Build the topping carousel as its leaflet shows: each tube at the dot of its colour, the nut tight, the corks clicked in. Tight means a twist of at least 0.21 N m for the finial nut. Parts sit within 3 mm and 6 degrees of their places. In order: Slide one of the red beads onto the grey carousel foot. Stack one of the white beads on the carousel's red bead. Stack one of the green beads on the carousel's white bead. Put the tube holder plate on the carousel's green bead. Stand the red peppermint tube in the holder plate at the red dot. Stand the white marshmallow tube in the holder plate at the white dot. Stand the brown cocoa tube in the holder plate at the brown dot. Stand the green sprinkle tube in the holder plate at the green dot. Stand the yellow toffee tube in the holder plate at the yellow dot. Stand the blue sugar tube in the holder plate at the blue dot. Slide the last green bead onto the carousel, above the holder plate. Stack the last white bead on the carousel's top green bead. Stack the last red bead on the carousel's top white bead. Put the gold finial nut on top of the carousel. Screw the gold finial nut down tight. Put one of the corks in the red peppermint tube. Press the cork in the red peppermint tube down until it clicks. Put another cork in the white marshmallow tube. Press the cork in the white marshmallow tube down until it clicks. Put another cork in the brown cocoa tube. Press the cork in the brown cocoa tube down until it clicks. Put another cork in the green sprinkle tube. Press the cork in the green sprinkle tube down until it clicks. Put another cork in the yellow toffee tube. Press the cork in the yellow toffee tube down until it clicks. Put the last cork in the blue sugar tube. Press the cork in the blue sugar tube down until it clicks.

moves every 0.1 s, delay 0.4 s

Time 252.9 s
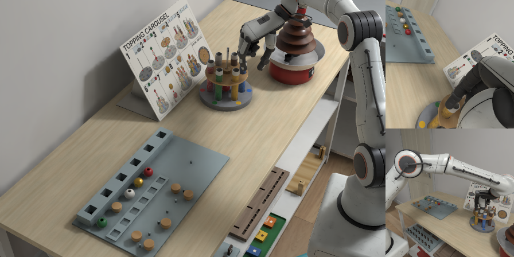C541 R553778652487599492406485470020t522537677i522596678m509562605r486557594l469556584e613695575

R471522459501490499500
R468521459500492499500
R468519461500494499500
R466519461501494498500
R466516462501495498500
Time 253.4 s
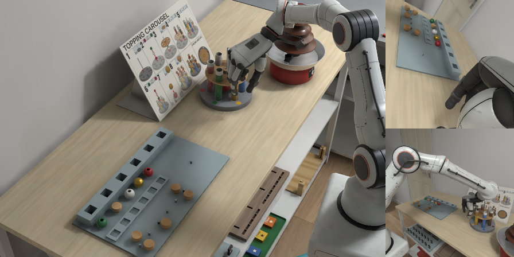C541 R540791631488599493416486448020t522537677i522596678m509562605r486557594l469556584e606692569

R465515461500496498500
R466514461501496498500
R466512461501496498500
R465509459501497499500
R465507460501497499500
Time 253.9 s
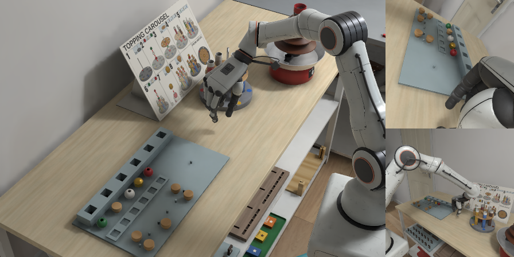C541 R522801611494600493421490439020t522537677i522596678m509562605r486557594l469556584e597691564

R466504459501497499500
R466503459500497499500
R466500459500498500500
R466498458500498500500
R467496458501498500500
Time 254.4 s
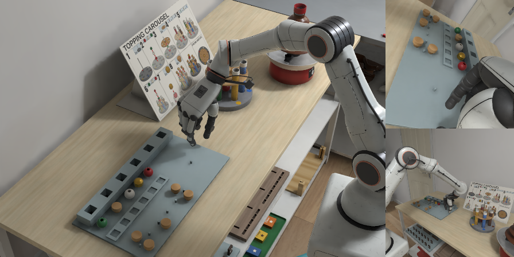C541 R503807589499600494425496434020t522537677i522596678m509562605r486557594l469556584e587691556

R466494458500498500500
R467493459500498500500
R467493460
R467493459500499501500
R466492459
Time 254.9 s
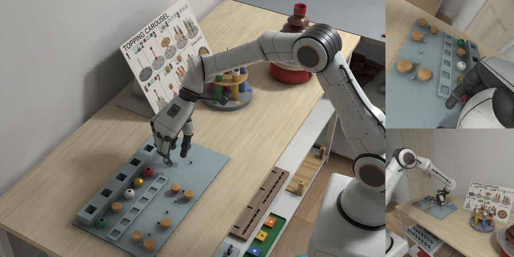C541 R484806567502600495428498430020t522537677i522596678m509562605r486557594l469556584e578692548

R465492460499500500500
R465493460
R465494460
R465494461500500501500
R465494461500501500500
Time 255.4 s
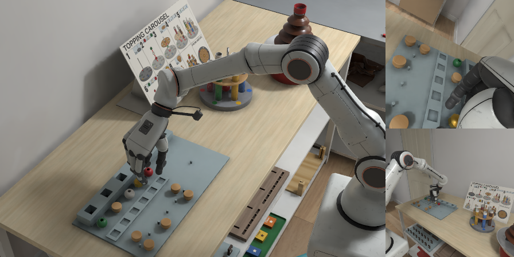C541 R466803544504600495430500429020t522537677i522596678m509562605r486557594l469556584e569696540

R465496462
R467497465499501501500
R472498470499501501500
R480501479
R488502488
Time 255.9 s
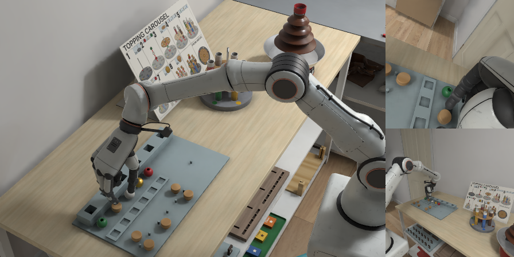C541 R446801523507600495429501429020t522537677i522596678m509562605r486557594l469556584e558705532

hold
R500498501
R501498501499501501500
hold
R501499501
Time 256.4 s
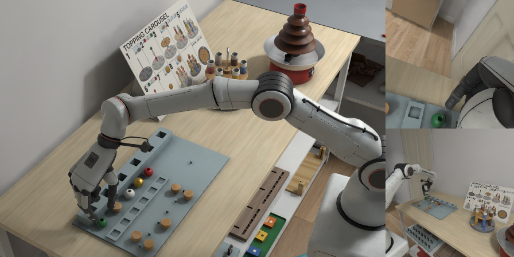C541 R437801512507600495429501430020t522537677i522596678m509562605r486557594l469556584e551713528

hold
hold
R502498502
R502498503
hold
hold
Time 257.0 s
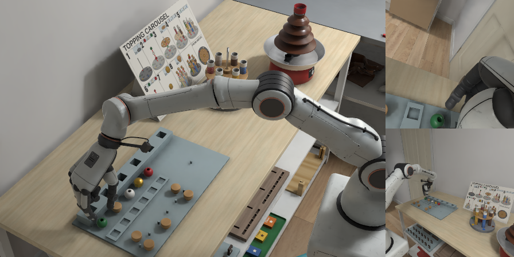C541 R436801512506600494428500430020t522537677i522596678m509562605r486557594l469556584e552713528

R501500500
R499507497
R497515495
R497519495
R498518497
R500515498
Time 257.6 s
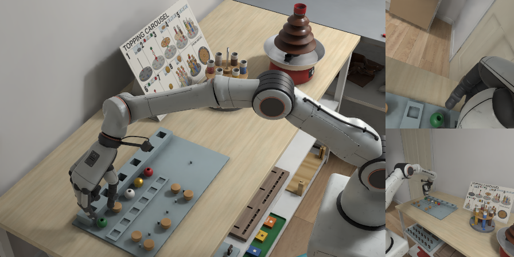C541 R436801513506600494428500430020t522537677i522596678m509562605r486557594l469556584e551713528

R501512500
R501507500
hold
hold
hold
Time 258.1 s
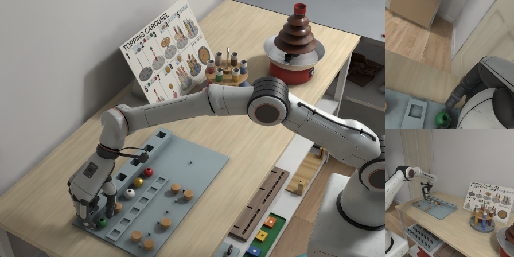C541 R435811511506600494428500430020t522537677i522596678m509562605r486557594l469556584e549718528

hold
hold
R502500500i499501500
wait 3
Rt500506500i500495500
hold
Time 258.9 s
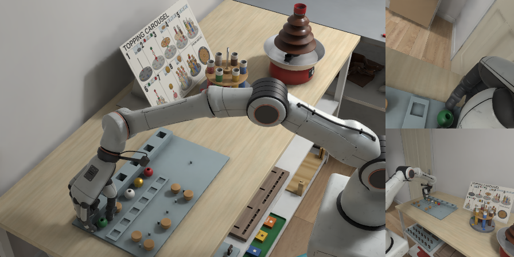C541 R435812510506600494428500430020t522537677i521596678m509562605r486557594l469556584e549718528

Rt500505500i501494500
Rt500501499i500497499
Rt500505499i501493499m500500499r500500498l501500499
Rt500508498i501491498m500500495r500500496l501501496
R501494501r500500496
R501485501m500500495r500500496l501501496
R503478503500501500500m500500496r500500496l501501497
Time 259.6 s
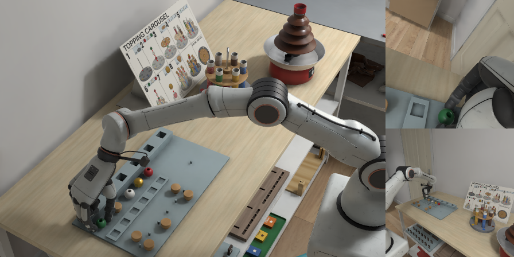C541 R435812510506600494428500430013t522543676i522591678m509562605r486557594l469556584e549718528

R506479508501503500500m500500496r500500496l501501497
R511481517501508500500t501507498m500500496r500501496l500501497
R517481528501513500500m500500496r500501496l500501497
R522481536502515500500m500500496r500501496l500501497
R525482539502517499500m500500496r499501496l500501497
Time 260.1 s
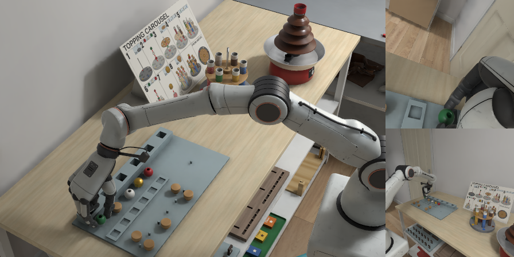C541 R436807511506600494427500431011t521544676i522590678m509562598r486557587l470558578e551713528

R525484539502518499500
R525486540502517499500m500501497r499502498
R525487540502517499500
R526487541502518499500
R526486541502517499500t502507499m500501500r500502499
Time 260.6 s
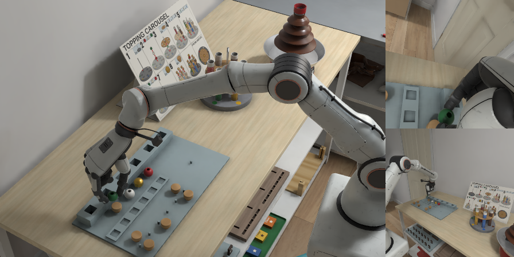C541 R446797528504600495412501453011t521544676i522590678m509562591r486558581l469559573e566696531

R526486542502517499500
R526487542501517499500
R527487543501518499500
R528487543501518499500
R528487543502517499500
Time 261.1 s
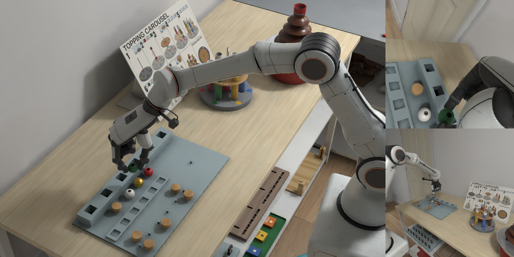C541 R459791550503600495401502485011t522544676i522590678m509563589r486561580l469560573e580686533

R528486544502517500500
R528486544501518500500
R528487544501518499500
R528487545501517499500
R528487545501517499500
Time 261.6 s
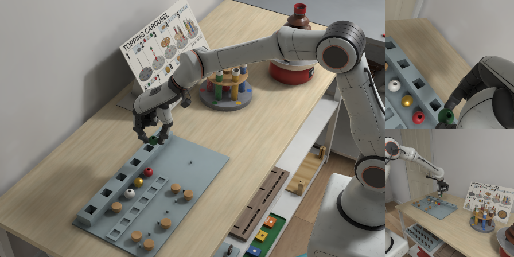C541 R474784574501600494402502519012t522544677i522590678m509564589r486561579l469560572e593679533

R529487545501518500500
R528487544501518500500
R528486544501517499500
R528486545500517499500
R528487545500518499500
